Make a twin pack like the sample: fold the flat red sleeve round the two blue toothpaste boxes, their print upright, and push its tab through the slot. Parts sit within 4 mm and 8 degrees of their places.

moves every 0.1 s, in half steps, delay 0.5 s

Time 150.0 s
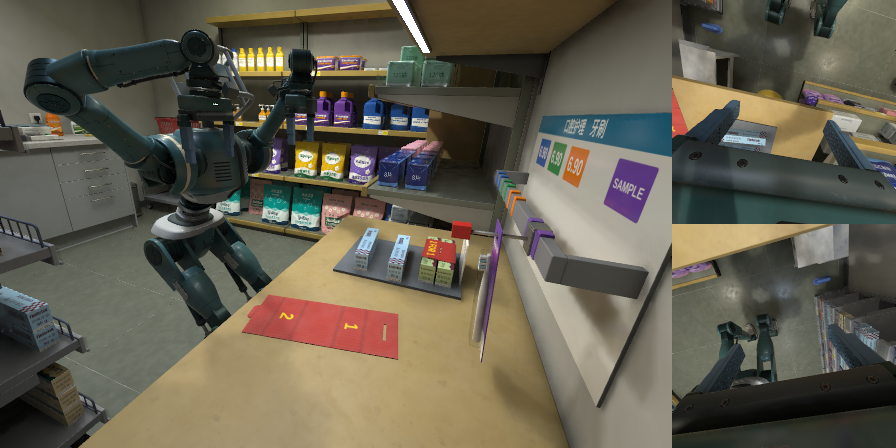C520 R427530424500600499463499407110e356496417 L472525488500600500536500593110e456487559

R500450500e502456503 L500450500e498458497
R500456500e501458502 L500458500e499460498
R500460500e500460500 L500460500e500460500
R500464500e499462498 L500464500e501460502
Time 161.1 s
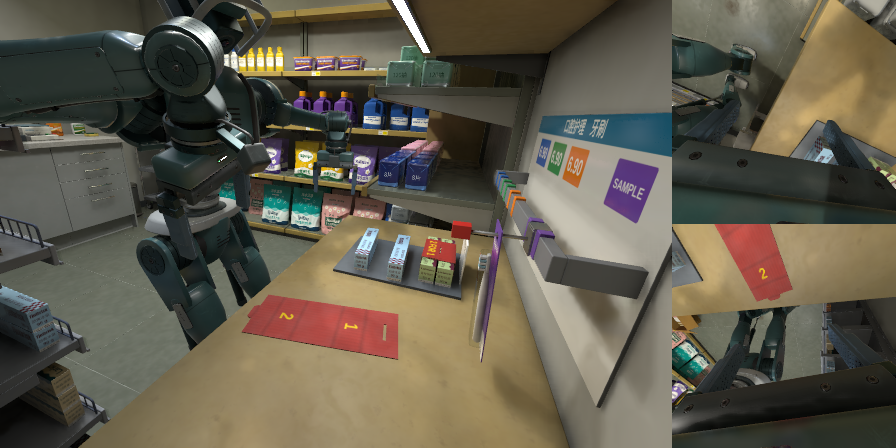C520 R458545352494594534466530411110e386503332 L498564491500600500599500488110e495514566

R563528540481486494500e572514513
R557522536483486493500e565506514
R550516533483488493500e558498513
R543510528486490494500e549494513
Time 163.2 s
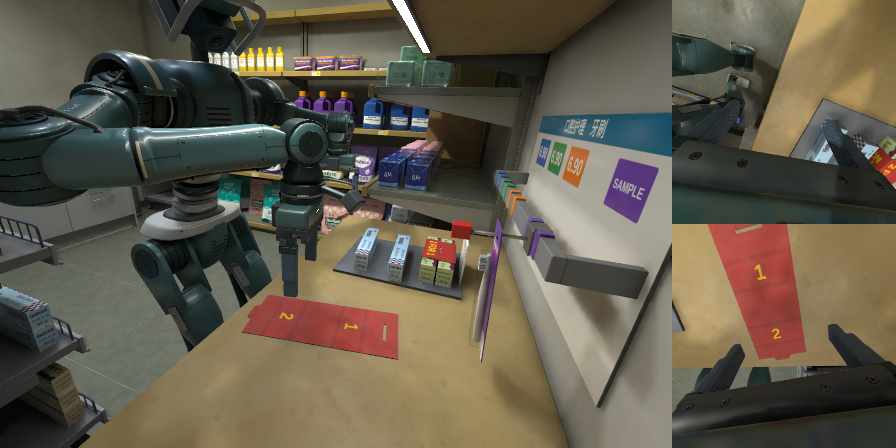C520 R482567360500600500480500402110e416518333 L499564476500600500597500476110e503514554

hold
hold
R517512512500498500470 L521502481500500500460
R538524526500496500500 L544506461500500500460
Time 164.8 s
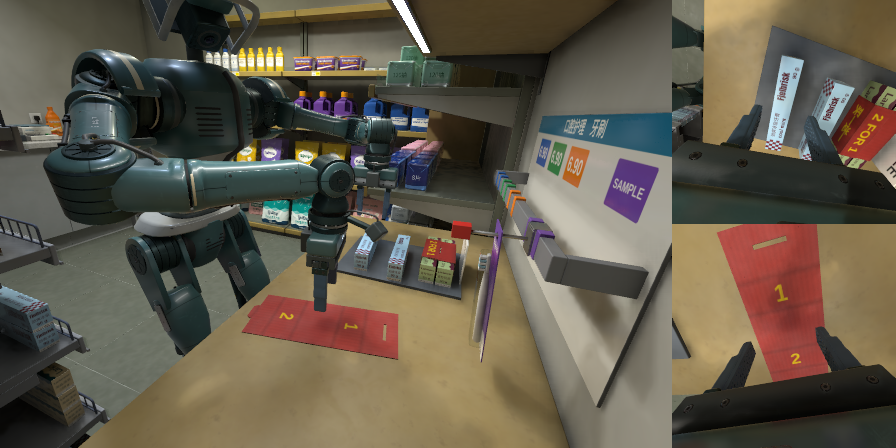C520 R496581369500600500480500402080e426525341 L525568445499600500596501472056e516517519

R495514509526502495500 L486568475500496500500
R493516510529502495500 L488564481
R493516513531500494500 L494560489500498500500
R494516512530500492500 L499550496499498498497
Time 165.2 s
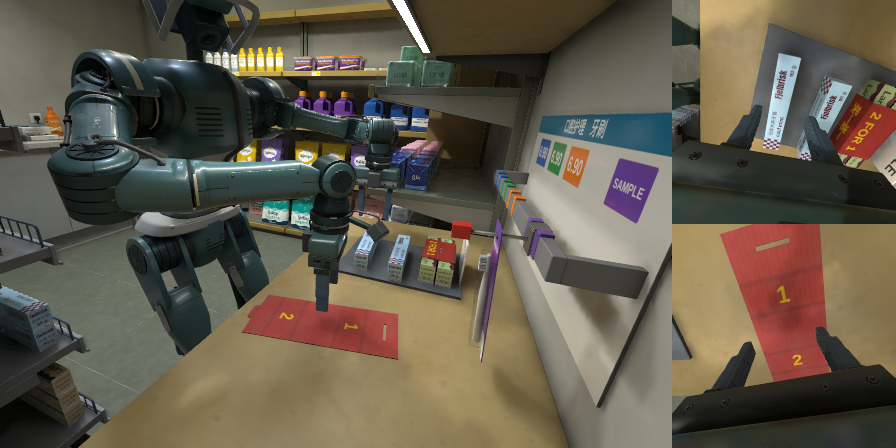C520 R496581369501600503481503402080e425526341 L525570444500600500596500472056e516519518

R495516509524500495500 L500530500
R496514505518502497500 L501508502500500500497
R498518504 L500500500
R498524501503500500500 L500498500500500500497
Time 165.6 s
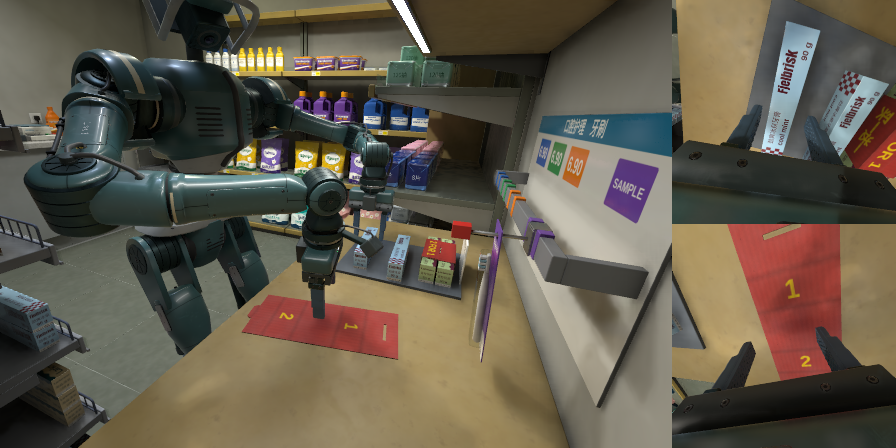C520 R495585371505597524481524405080e419530340 L522585439500600500597500474056e515524514

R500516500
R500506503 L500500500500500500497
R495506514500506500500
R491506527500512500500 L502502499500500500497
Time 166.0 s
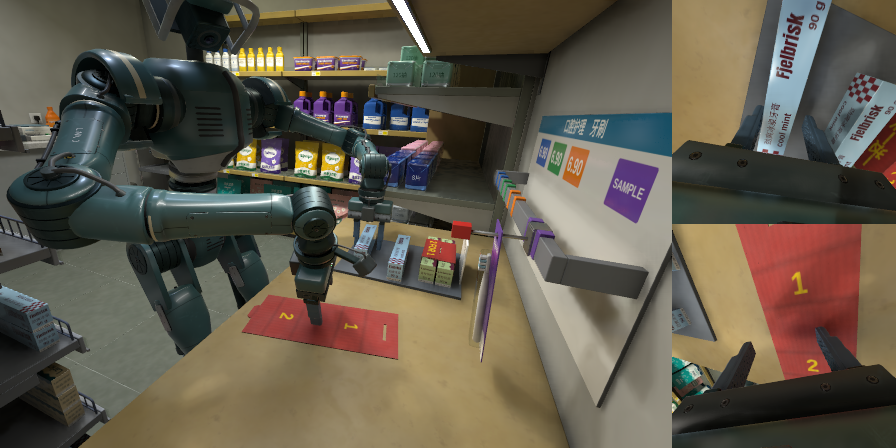C520 R494588373508593537481538409080e415533339 L522588439500600500597500475050e515526514

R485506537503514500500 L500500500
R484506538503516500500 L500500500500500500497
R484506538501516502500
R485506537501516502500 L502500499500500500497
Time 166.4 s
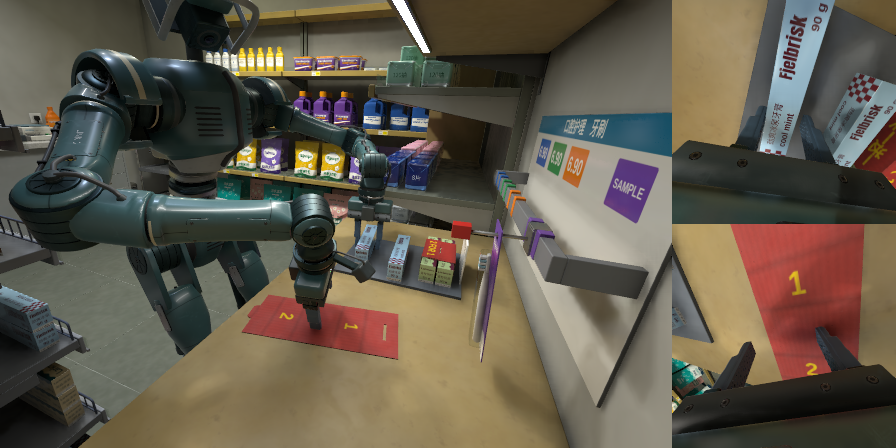C520 R494590374509593536479537409080e415534340 L522588439500600500597500475044e515526514

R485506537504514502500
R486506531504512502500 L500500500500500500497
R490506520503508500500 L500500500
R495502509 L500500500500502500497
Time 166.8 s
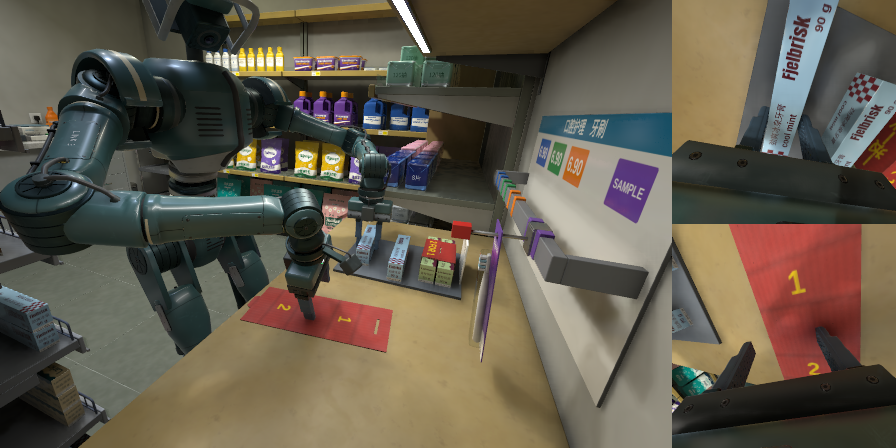C520 R491590381513593534470537412080e412535339 L522588439500600500597500475038e515526514

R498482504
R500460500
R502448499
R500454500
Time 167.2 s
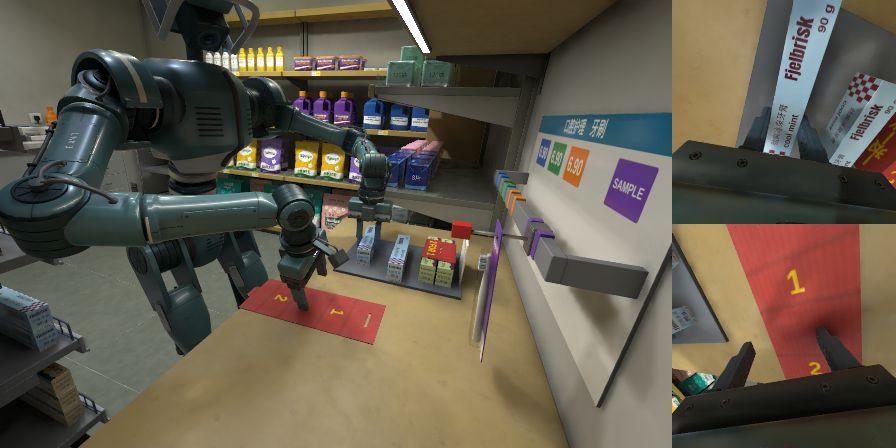C520 R489590386516593534462537415080e411536339 L522588439500600500597500475034e515526514

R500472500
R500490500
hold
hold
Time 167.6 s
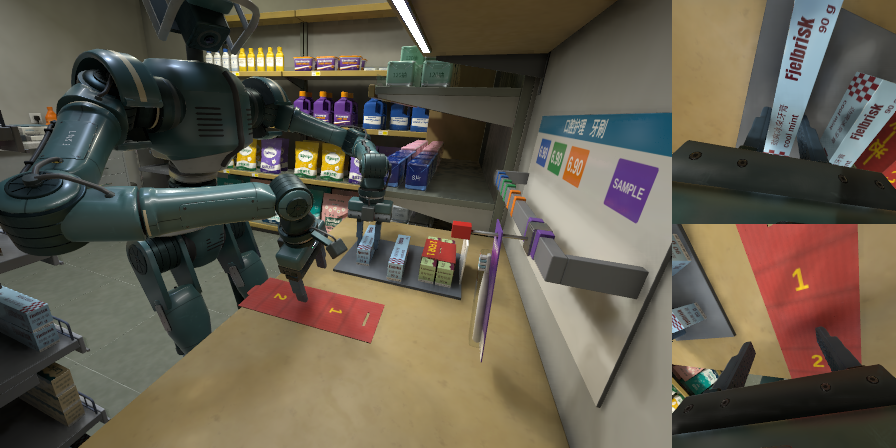C520 R488584387516593534462538416080e411535338 L522588439500600500597500474033e515526514

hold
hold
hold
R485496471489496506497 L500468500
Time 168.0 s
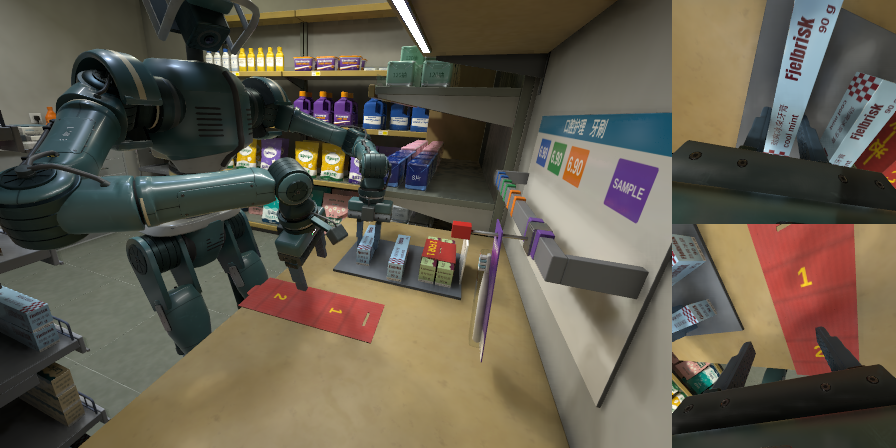C520 R488579387516592535462538416080e411532337 L522588439500600500597500474033e515526514

R468492442479492509500 L498436497500496500500
R459488420476492508497 L491430482500474500500
R456490410477492510500 L482442466500450500500
R458492403479494509497 L472466451500426500500e504492449
R462496405485498507500 L468492442501410502500e499504440
R465498406486500505497 L466504436501402502500
R464498404486500505500 L464506434498400501500
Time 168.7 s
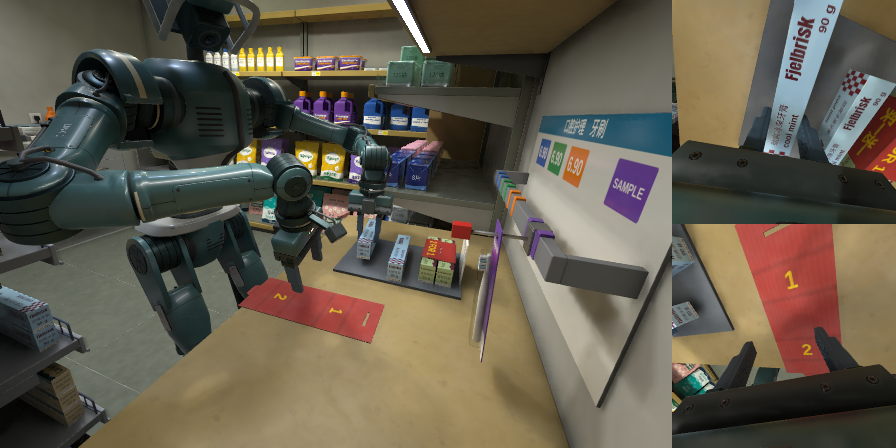C520 R484578379511596526463528411074e408528335 L522580439500600500597500478033e516523513

R464498404486500505497 L464506434498400501500
R467496407486500505500 L464506434498400501500
R473498425490500503497 L464504434500400500500
R479498446492500503500 L463506435501400502500e473512432
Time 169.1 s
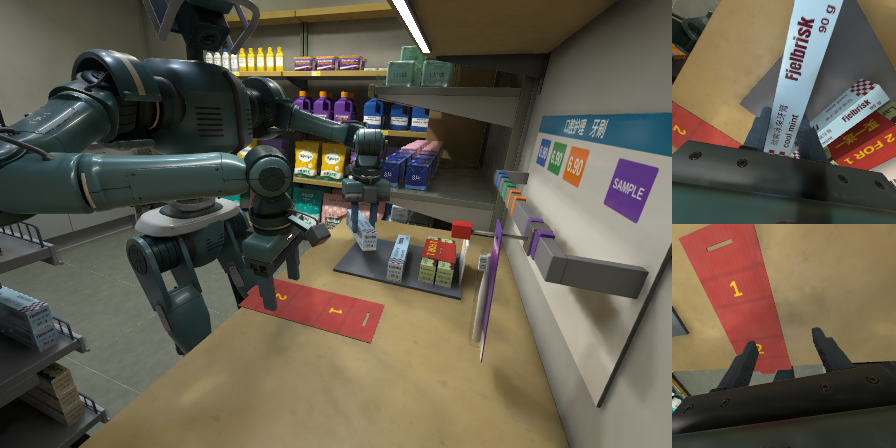C520 R476576360505599513465514407071e401524332 L516574429501600500596499527033e516522504

R489500473496500501497 L463504435498400501500e471510436
R498500491 L464506434498400501500e467512437
R500500500500500500497 L466506436498400501500
L464504434498400501500
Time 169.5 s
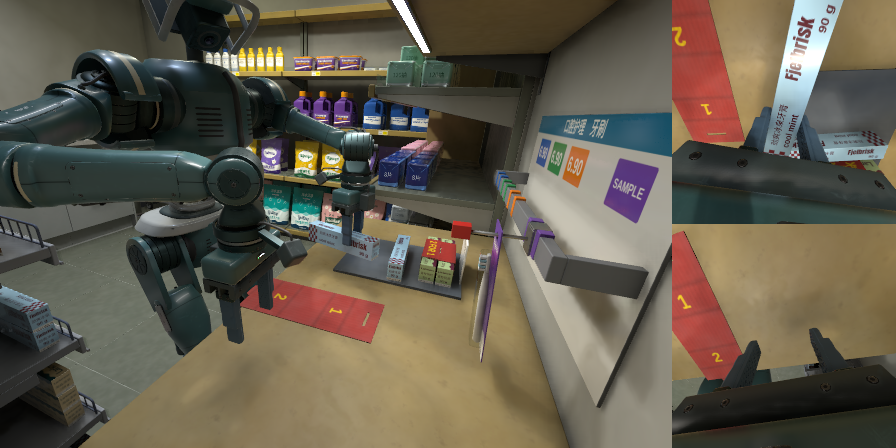C520 R467575337501600503465503406062e391519329 L508575412501600500542500591033e511528485

R501500502500500500497 L466504436498402501500
L466504440500408500500
R500500500500500500497 L473504452500426500500
L482502466498448501500e474494470
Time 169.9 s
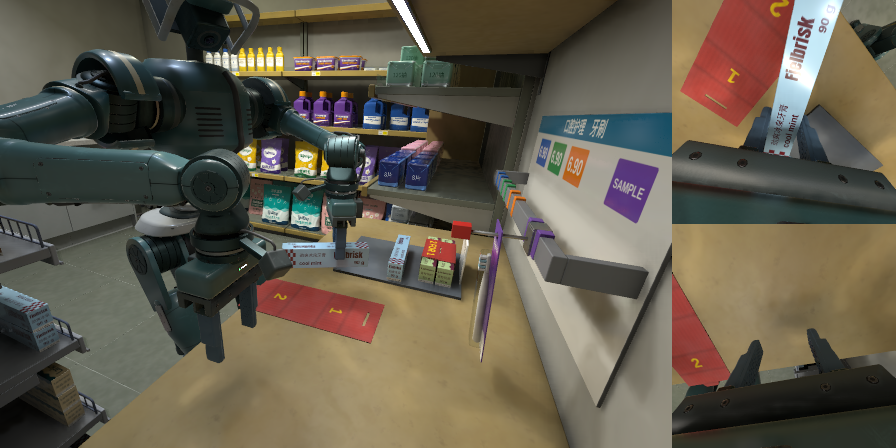C520 R465575332500600500465500406056e390518329 L500577398500600500468500595033e504531470

R500500500500500500497 L491502482497474500500
L498500494499492498500
R500500500500500500497
hold
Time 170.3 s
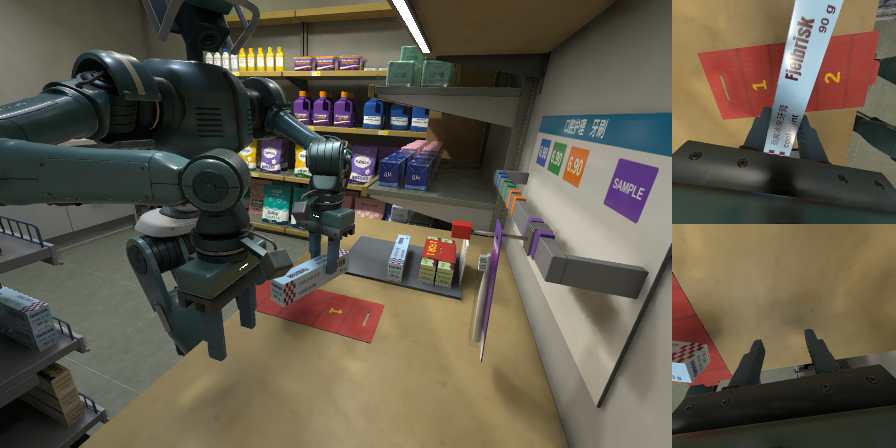C520 R465575332500600500465500406053e390518329 L493578386500600501417500556033e495532460

R500500500500500500497
hold
R500500500500500500497
hold
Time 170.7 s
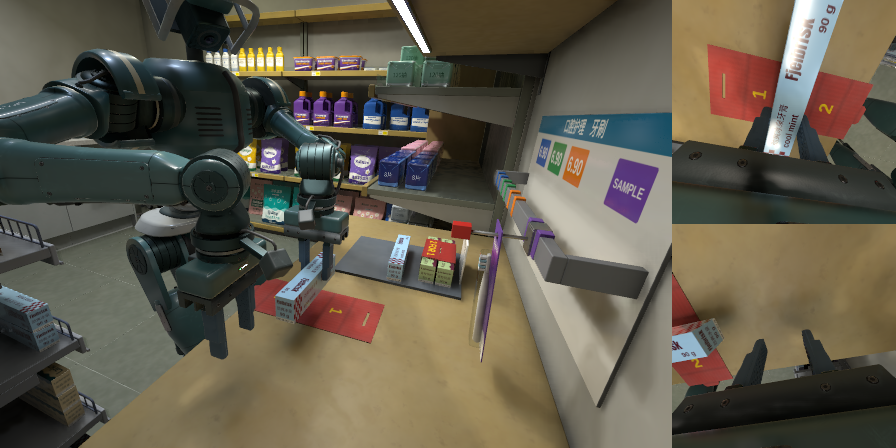C520 R465575332500600500465500406044e390518329 L491578381501600500406501534033e491531455

R500500500500500500497
hold
R500500500500500500497
hold
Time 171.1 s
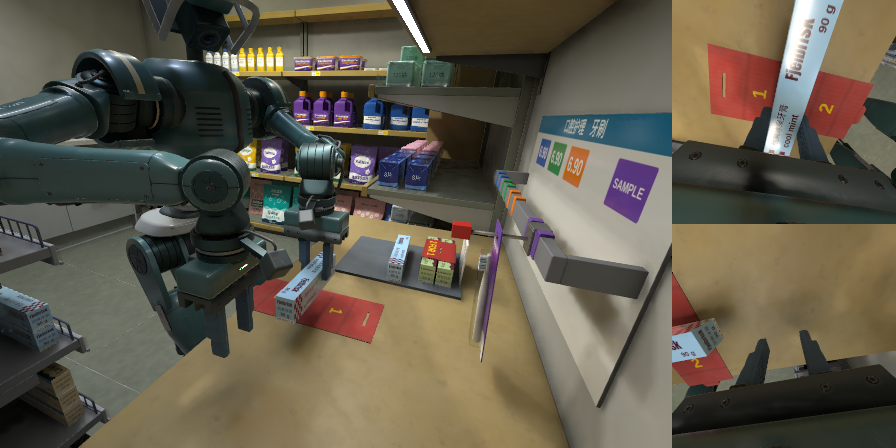C520 R465575332500600500465500406041e390518329 L491578381501600500406501534033e491531455

R500500500500500500497
hold
R500500500500500500497
hold
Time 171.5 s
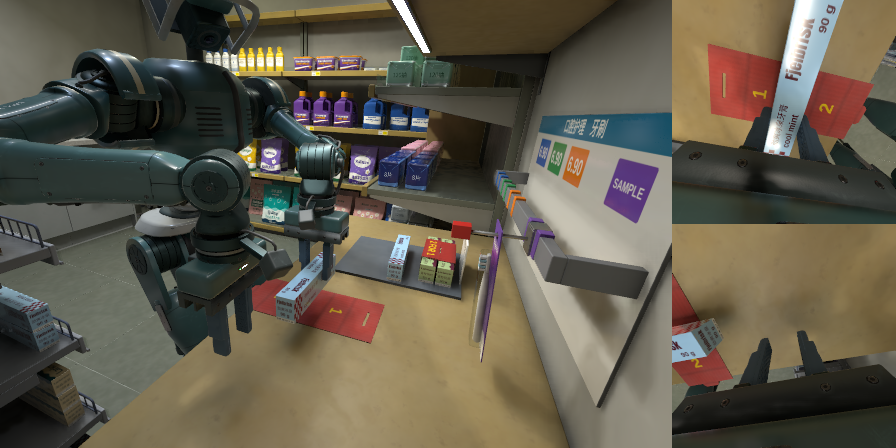C520 R465575332500600500465500406035e390518329 L491578381501600500406501535033e492531455

R500500500500500500497 L500500503
L505512514
R500500500500500500497 L512526529500500503500
L512536531
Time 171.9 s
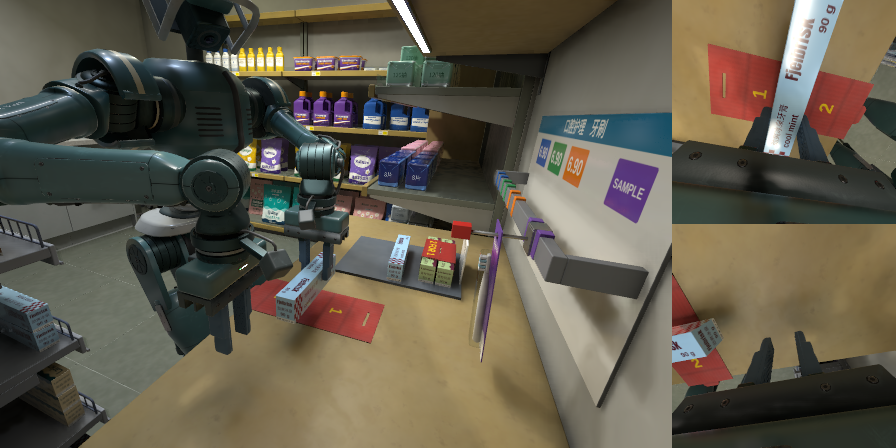C520 R465575332500600500465500406026e390518329 L491578381501600500406501535033e492531455

R501500502500500500497 L510536525
L505536514500498500500
R498500501500500500497 L501532504
L501520502
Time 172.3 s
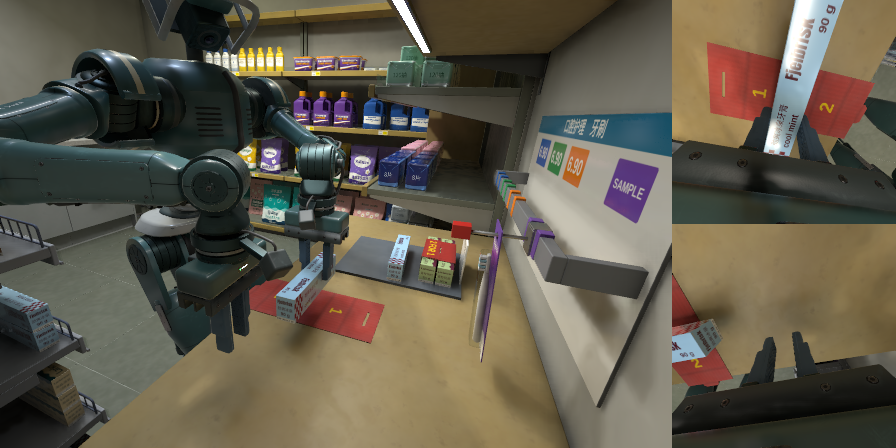C520 R465575332500600500465500406020e390518329 L492580383501600500406501534033e493534459

R499500498500500500497 L500506500
hold
R500500500500500500497
hold
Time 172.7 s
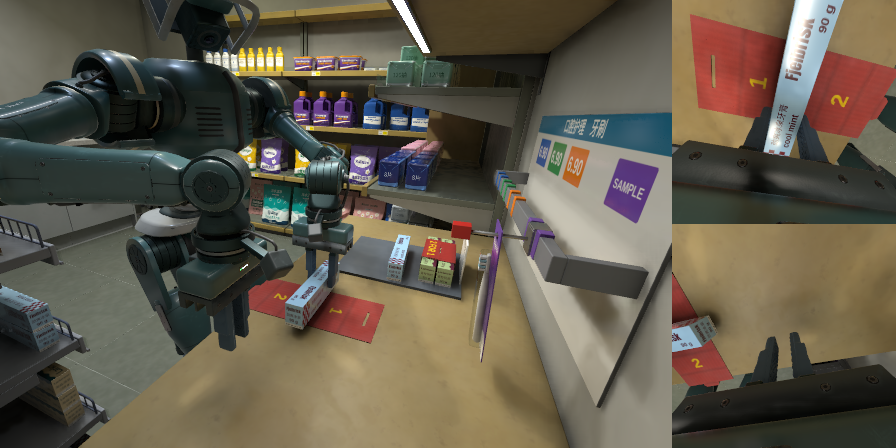C520 R465575332500600500465500406014e390518329 L493588388500600500406500534033e494538462

R500500500500500500497
L500502500498500501523
hold
L500500500500500500500
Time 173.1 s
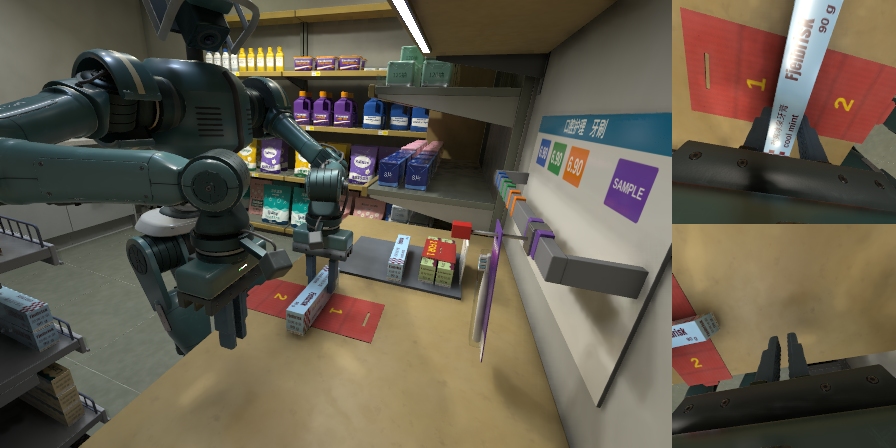C520 R465575332500600500465500406007e390518329 L493590388500600500406500534033e493538462

hold
hold
hold
L500488500
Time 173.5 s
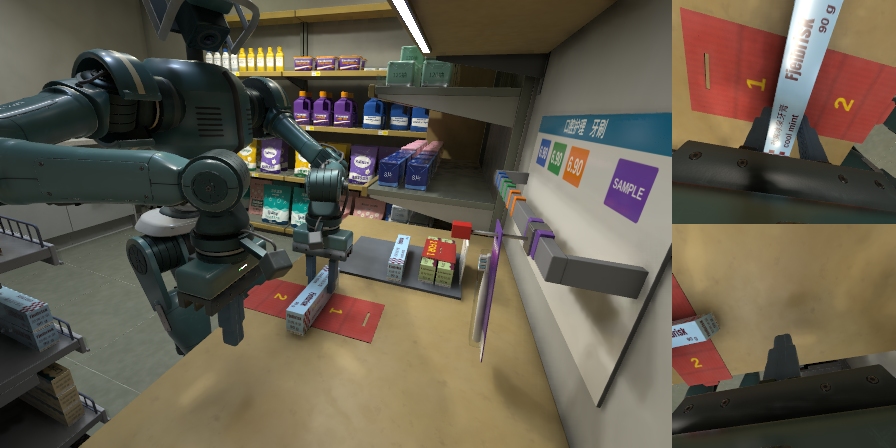C520 R465575332500600500465500406000e390518329 L493590388499600500406500534041e494539463

L500462500
L512442509e522474506
L535434526
L557444542
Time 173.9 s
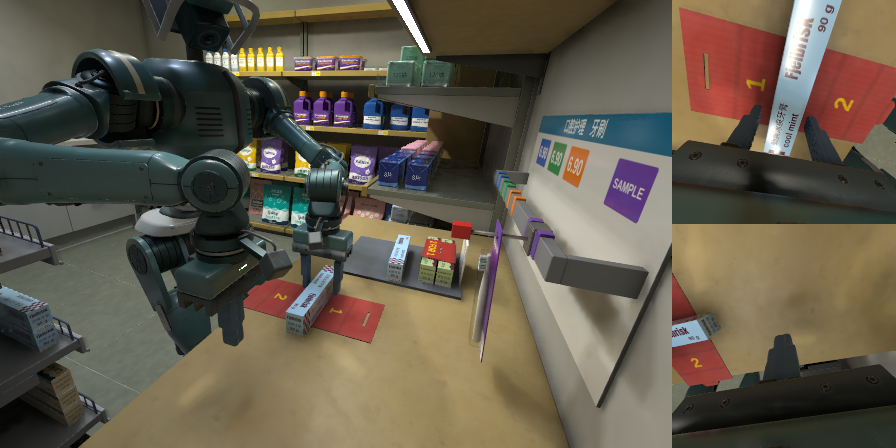C520 R465575332500600500465500406000e390518329 L493590388500600500406500534056e493539462

L574462554
L585476561
L586482563
L586482563500498500500e534482557
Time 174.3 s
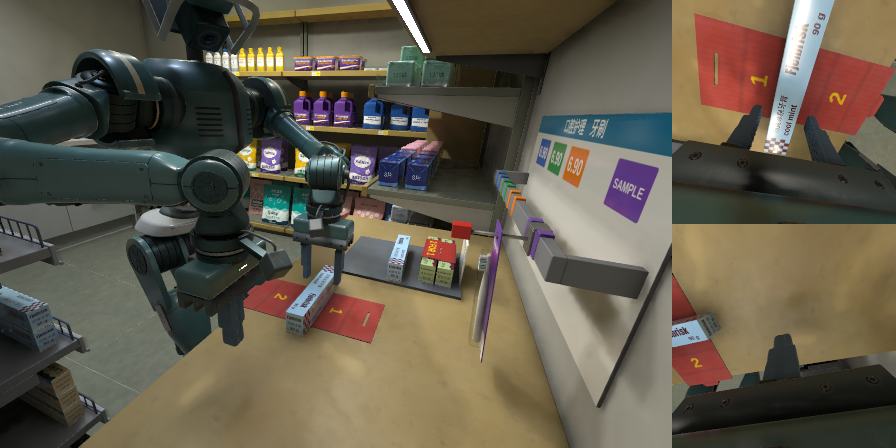C520 R465575332500600500465500406000e390518329 L495581389500600500406500534056e498534465

L586480563
L583480562
R500500500 L582482561
L572484551
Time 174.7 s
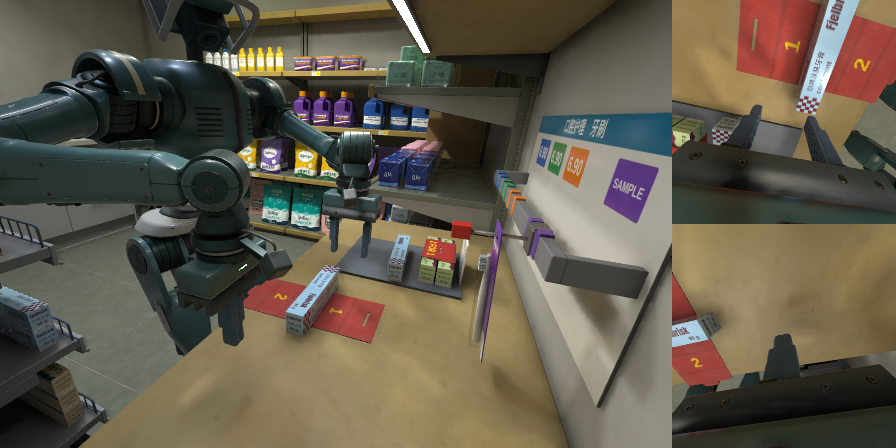C520 R465575332500600500465500406000e390518329 L512573401499600500406499534056e506532476

L552488538
L530494522
L512498509
hold
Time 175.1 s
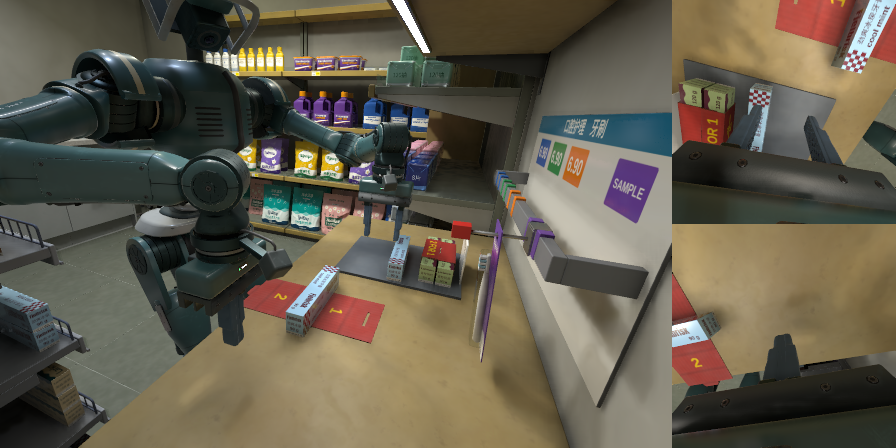C520 R465575332500600500465500406000e390518329 L528569414499600500406499533056e511529485

hold
L503520508500498497500
L506544518
L507560525502496499500
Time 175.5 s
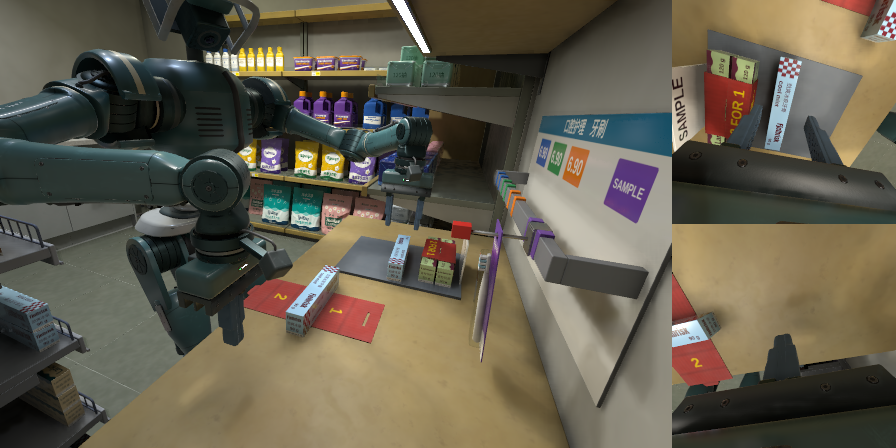C520 R465575332500600500465500406000e390518329 L540566423499600500406499533056e513526491

L508562524e495522524
L506558518500498500500
L503548510
L501542504
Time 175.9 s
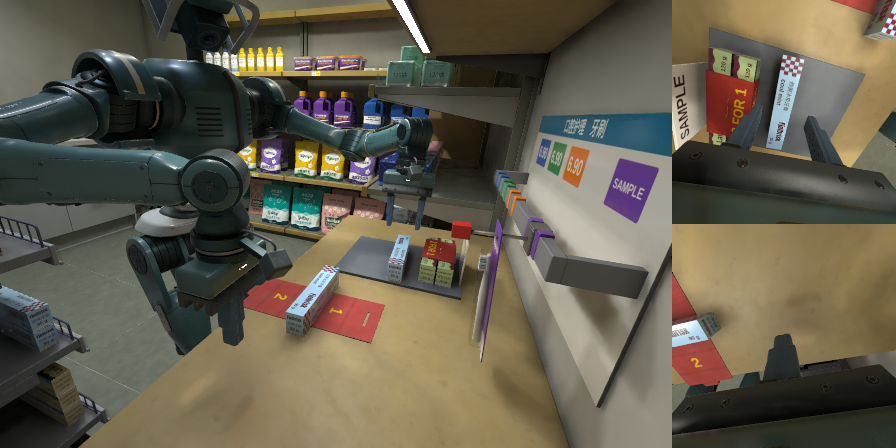C520 R465575332500600500465500406000e390518329 L541569424500600500405500532056e513528493

L501536502
L500522500
hold
hold
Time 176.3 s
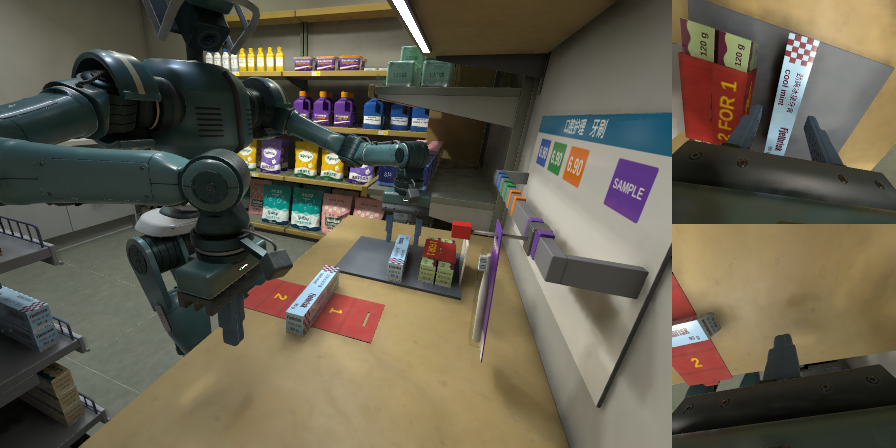C520 R465575332500600500465500406000e390518329 L542581428500600500405500531056e512532496

L500500500500500500497
L500500500
hold
L500500500500500500497
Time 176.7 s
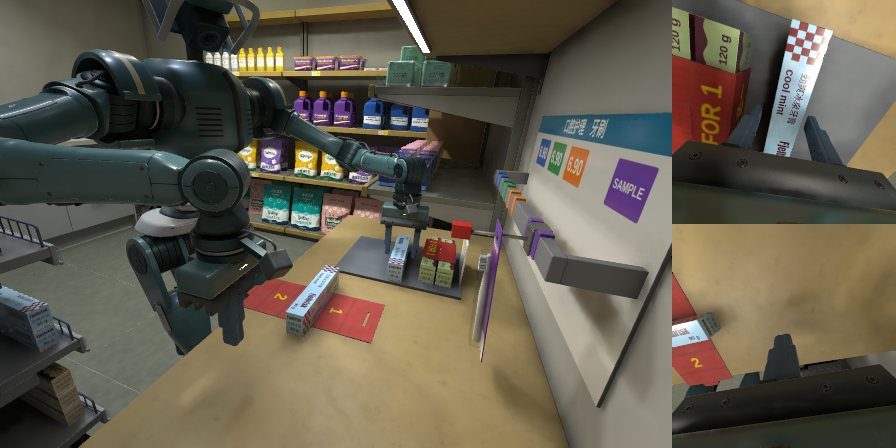C520 R465575332500600500465500406000e390518329 L542588429500600500405500530056e511535497

hold
L500500500500500500497
hold
L500498500500500500497
hold
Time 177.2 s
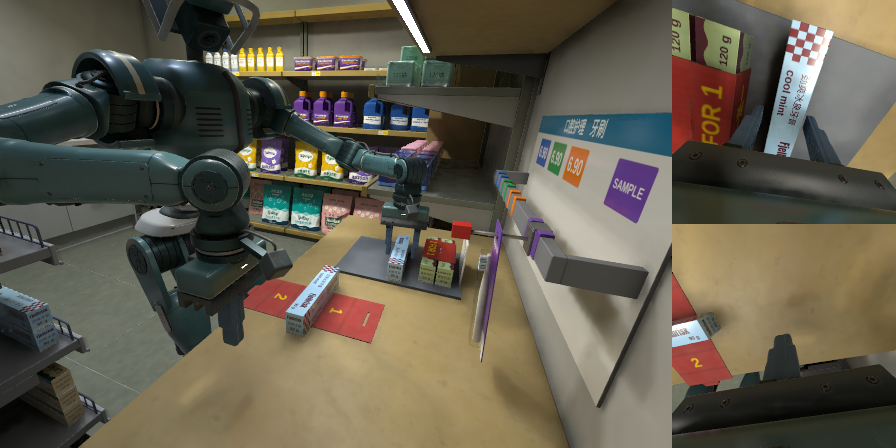C520 R465575332500600500465500406000e390518329 L542588429500600500405500530050e511535497

L500500500500498500497
hold
L500500500500500500497
hold
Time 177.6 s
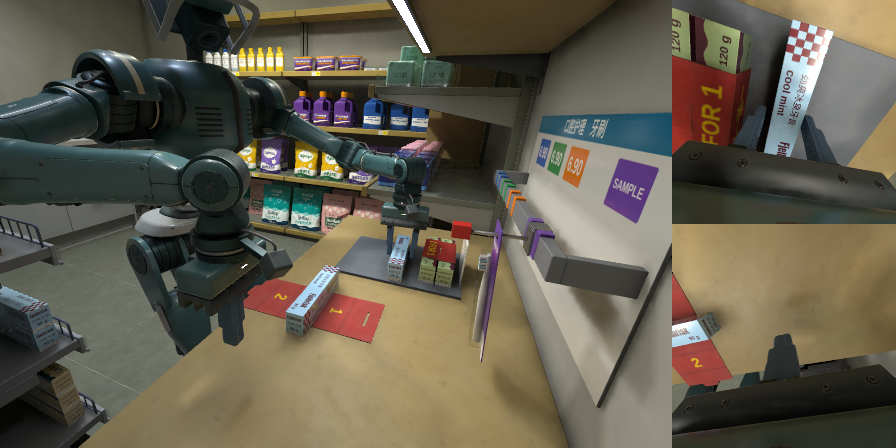C520 R465575332500600500465500406000e390518329 L542588429500600500405500530047e511535497

L500500500500500500497
hold
L500500500500500500497
hold
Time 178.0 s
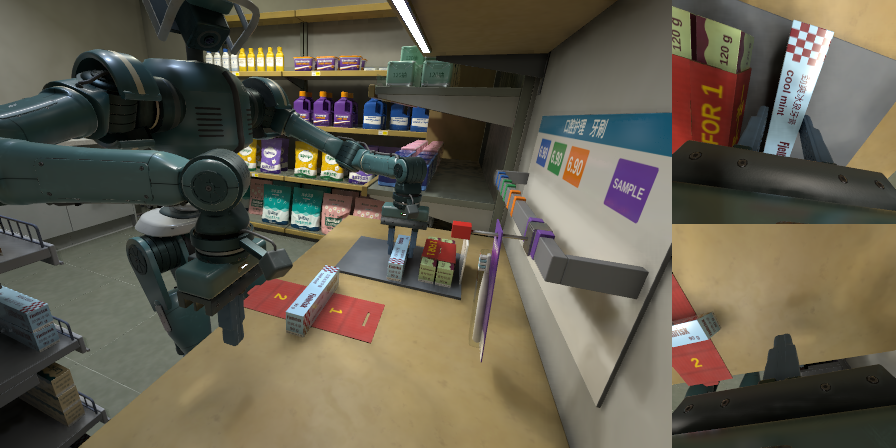C520 R465575332500600500465500406000e390518329 L542588429500600500405500530041e511535497

hold
L500500500500500500497
hold
hold
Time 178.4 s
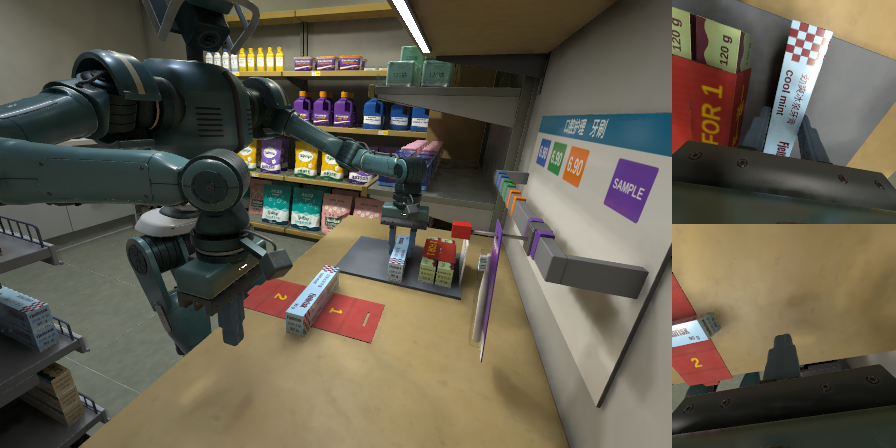C520 R465575332500600500465500406000e390518329 L542588429500600500405500530034e511535497

L500472500
L496442498499504498500
L484430489499520498500
L468438482502540499500
L453462468502564499500e507478482
L442488461500584500500e501486479
L438502459501592502500e498492474
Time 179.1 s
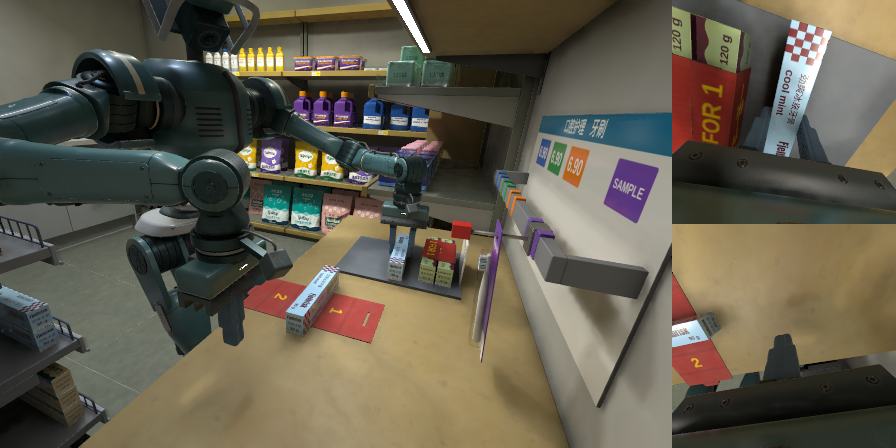C520 R465575332500600500465500406000e390518329 L542584429500600500405500530033e512533497

L436504456500594500500
L435504454500594500500
L434504457502592499500
L434506457502594499500
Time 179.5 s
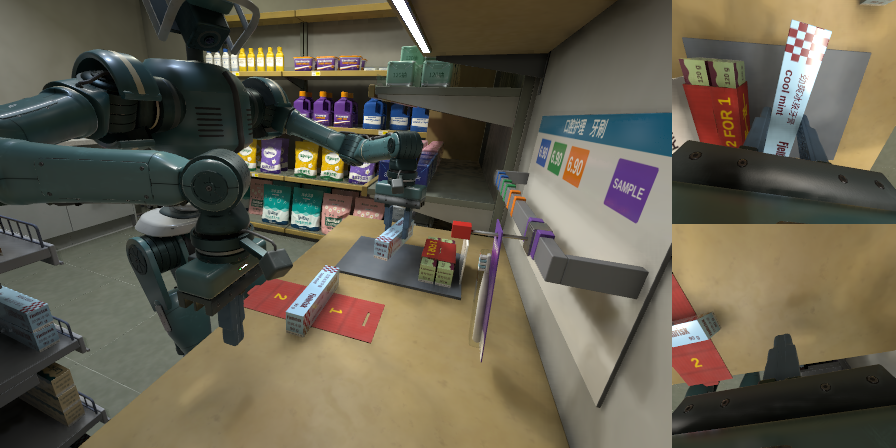C520 R465575332500600500465500406000e390518329 L534573423501600500423501564033e513529494

L434506457500594500500
L434504457500592500500e490490460
L436504456500592500500e487486457
L437504458500594500500e485486454
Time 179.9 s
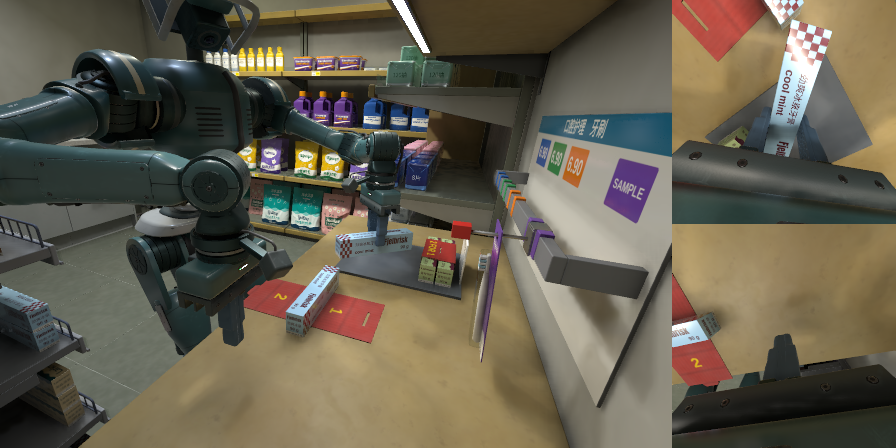C520 R465575332500600500465500406000e390518329 L522574415501600500475500597033e512529489

L434506457500594500500
L434504457500592500500
L436504456500592500500
L437504458499592498500
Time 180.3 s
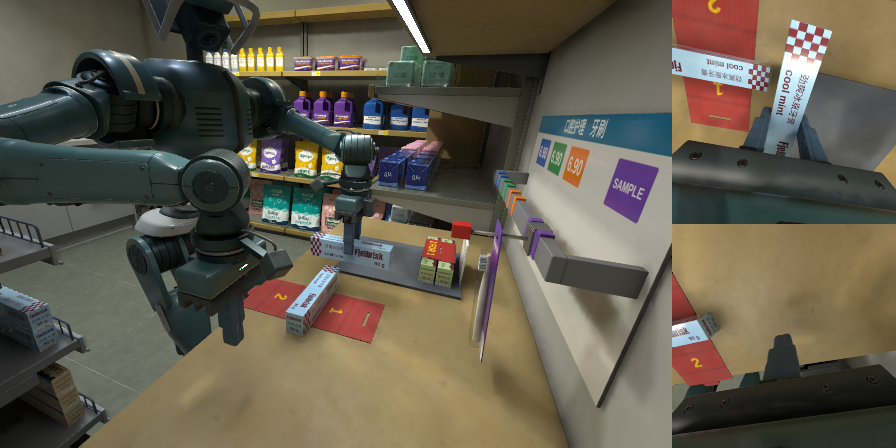C520 R465575332500600500465500406000e390518329 L506576404501600500553499585033e509527477

L441504462499586498500
L454504470500568500500
L469502479500546500500
L484500489500524500500
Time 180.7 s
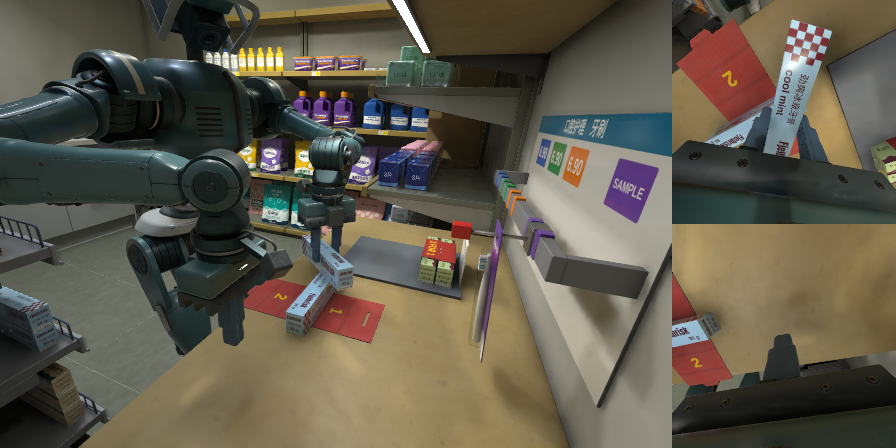C520 R465575332500600500465500406000e390518329 L493577396500600500592500538033e505525469

hold
hold
L502524496
L502550493
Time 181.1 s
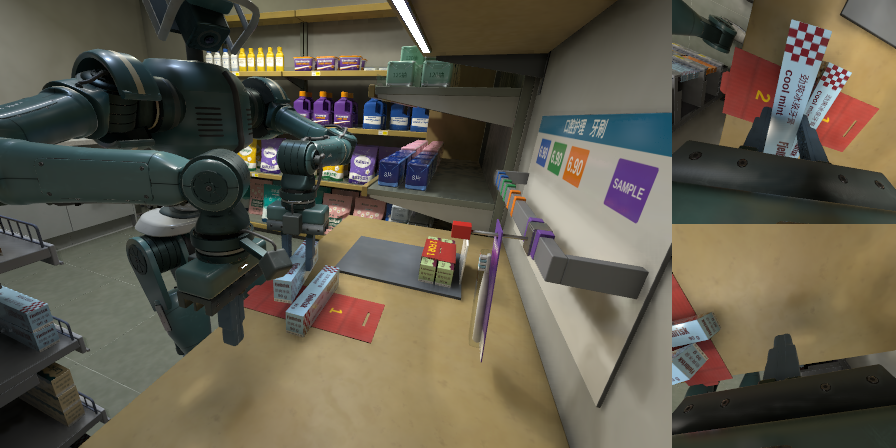C520 R465575332500600500465500406000e390518329 L481578387500600500597500476033e499524460

L502556496
L502546499e493514498
L500524500
L500506500
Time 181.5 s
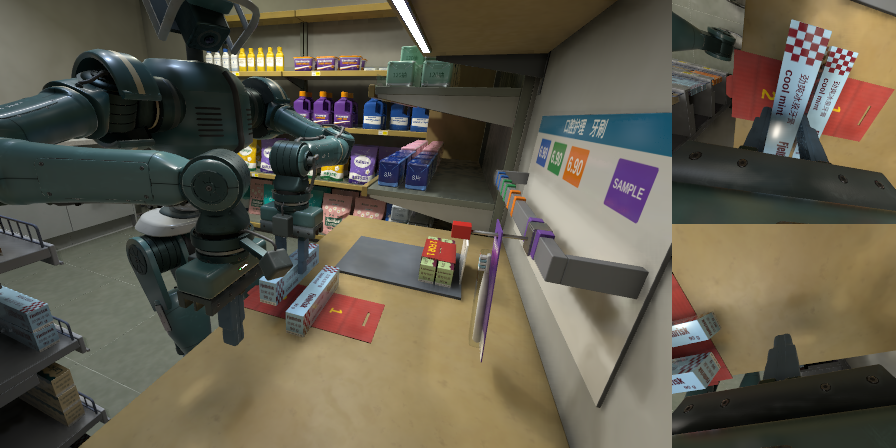C520 R465575332500600500465500406000e390518329 L479579386500600500594500466033e497525458

hold
hold
L500502500500500500515
hold
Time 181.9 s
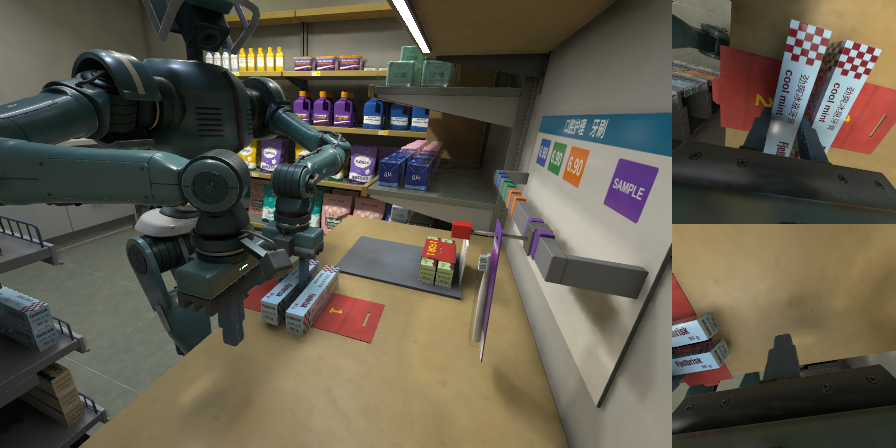C520 R465575332500600500465500406000e390518329 L479590385500600500594500466033e495528458

hold
hold
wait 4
L497490500
L496474501
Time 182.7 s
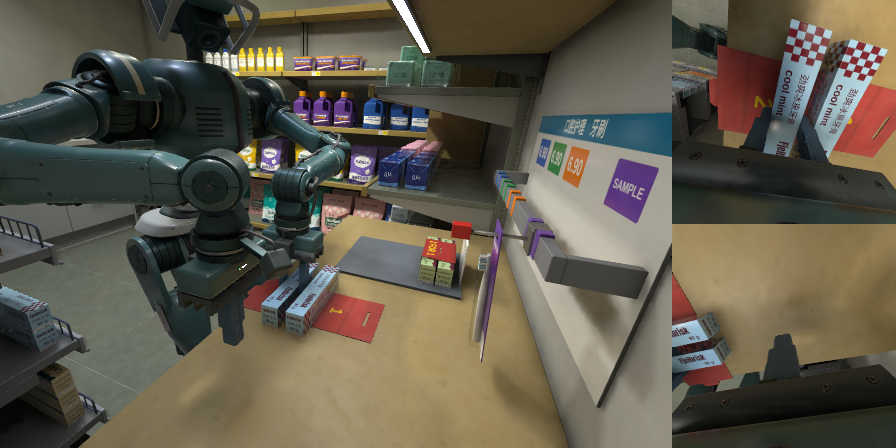C520 R465575332500600500465500406000e390518329 L479590385500600500594500466039e495528457

L497462500
L498458501
L503464500
L507478500
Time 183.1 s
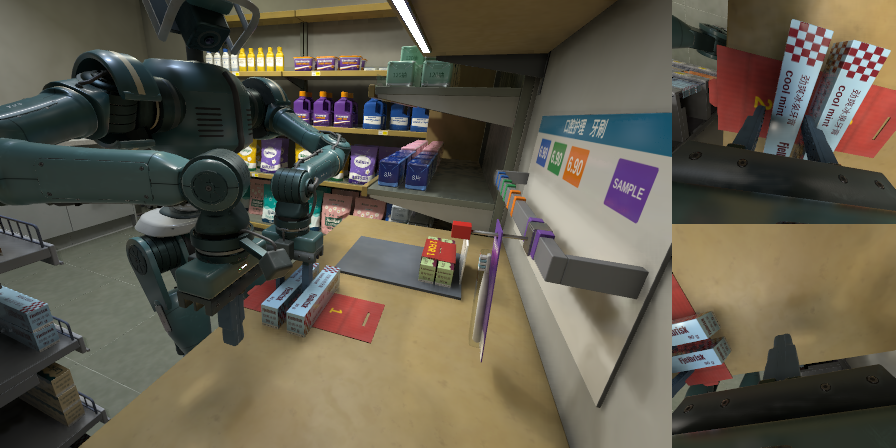C520 R465575332500600500465500406000e390518329 L479589385500600500594500466048e495528457

L512490499500500500540
L516498495500500500540
L522502493500500500540
L525506490500500500540
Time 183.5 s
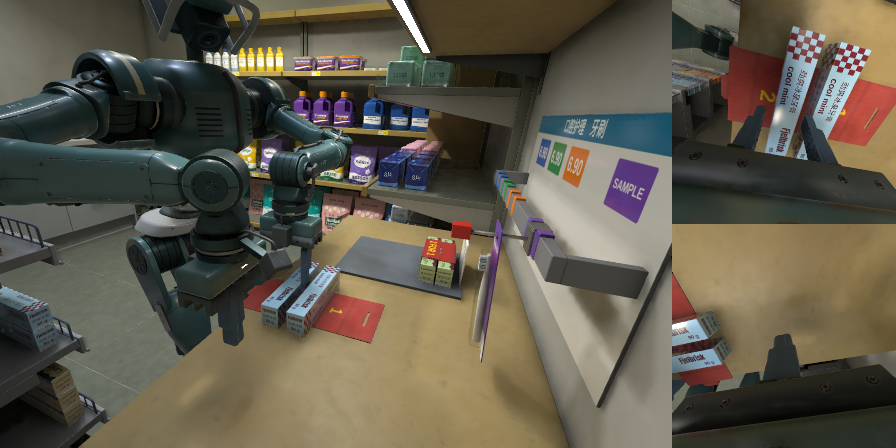C520 R465575332500600500465500406000e390518329 L479581385500600500594500466048e497524457

L521506491500500500540
L509504495500500500532
hold
L500500500
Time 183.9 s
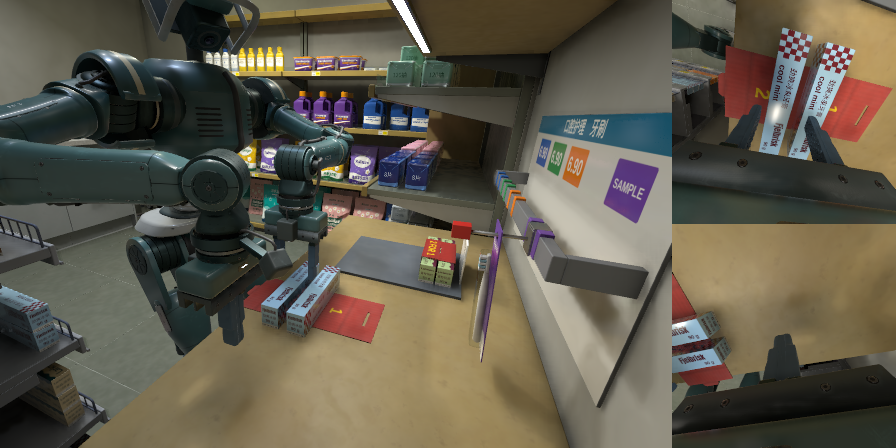C520 R465575332500600500465500406000e390518329 L481580384500600500594500466062e497524457

hold
hold
L500512500
L500532500
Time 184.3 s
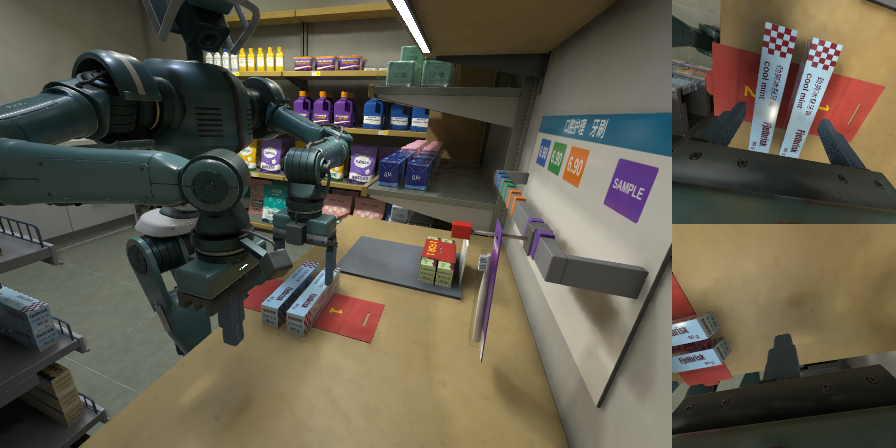C520 R465575332500600500465500406000e390518329 L485581383500600500594500466103e497524457

L500544500
L502542499
L512530496
L524516492
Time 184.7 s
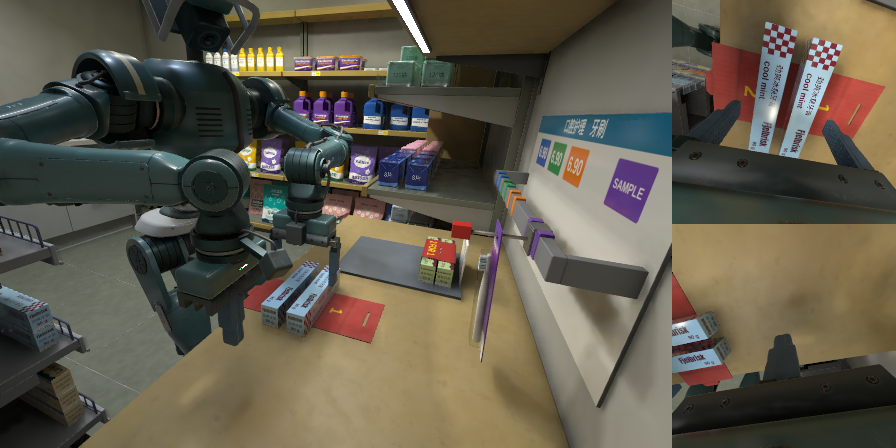C520 R465575332500600500465500406000e390518329 L485582383500600500594500466108e496524457

L528504491
L521500491
L514500495
hold
